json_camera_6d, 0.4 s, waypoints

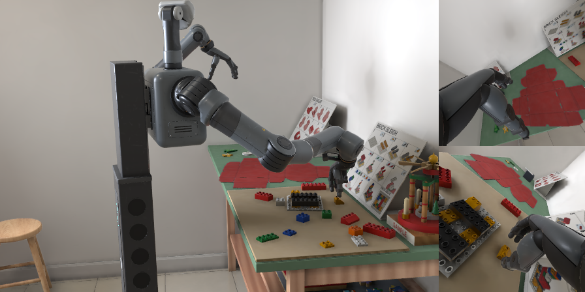R 431 164 1922, 3 98 21, -4 -21 98, 46, tips 17 16 123, 26 78 124, 6 78 124, -13 40 66. L 15 -309 2332, 3 98 21, -96 9 -26, 96, tips 17 13 122, 29 -106 123, 6 -107 125, -18 -107 121. Base. Camera 629, -3 -98 -21
{"right": {"position": [0.431, 0.164, 1.922], "rotation": [-0.999, 0.036, -0.038, -0.044, -0.205, 0.978], "gripper": 0.046, "thumb": [0.017, 0.016, 0.123], "index": [0.026, 0.078, 0.124], "middle": [0.006, 0.078, 0.124], "ring": [-0.013, 0.040, 0.066]}, "left": {"position": [0.015, -0.309, 2.332], "rotation": [0.272, 0.191, -0.943, -0.962, 0.086, -0.260], "gripper": 0.096, "thumb": [0.017, 0.013, 0.122], "index": [0.029, -0.106, 0.123], "middle": [0.006, -0.107, 0.125], "ring": [-0.018, -0.107, 0.121]}, "base": [0.000, 0.000, 0.000]}

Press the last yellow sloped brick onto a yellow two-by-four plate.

{"right": {"position": [0.436, 0.167, 1.921], "rotation": [-0.999, 0.033, 0.006, -0.001, -0.212, 0.977], "gripper": 0.046, "thumb": [0.017, 0.015, 0.123], "index": [0.026, 0.078, 0.124], "middle": [0.006, 0.078, 0.124], "ring": [-0.013, 0.041, 0.066]}, "left": {"position": [0.015, -0.310, 2.332], "rotation": [0.272, 0.191, -0.943, -0.962, 0.086, -0.260], "gripper": 0.096, "thumb": [0.017, 0.013, 0.122], "index": [0.029, -0.106, 0.123], "middle": [0.006, -0.107, 0.125], "ring": [-0.018, -0.107, 0.121]}, "base": [0.000, 0.000, 0.000]}
